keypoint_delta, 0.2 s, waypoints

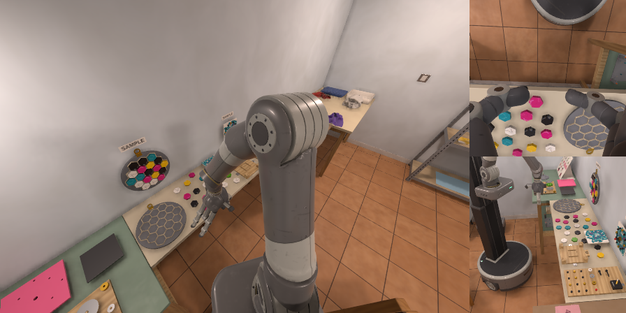R -83 725 395, 0 100 0, -69 0 -72, 47, tips 0 -36 158, 30 123 158, 0 34 160, -30 123 158. Base. Head -14 42. Camera 906, 0 67 75, 100 0 0

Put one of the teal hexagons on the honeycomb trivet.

R498500500504500502496500498t500500500i500502499m500500500r500502499 B522500501
